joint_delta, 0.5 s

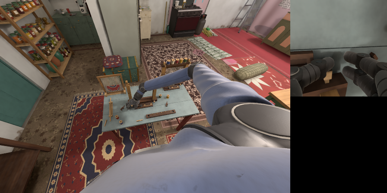R joints 62 40 -104 95 -35 -18 53, 697 -101 33, 18 36 -92, 15 91 39, 15, tips 0 -20 176, 15 18 178, -15 18 178. Torso joints 909. Base. Head -23 53. Camera 125 -36 995, 54 -23 -81, -40 -92 0

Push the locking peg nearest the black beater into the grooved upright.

R503497504486495511496501t500499500i500500500m500500500 B500500500 E500500
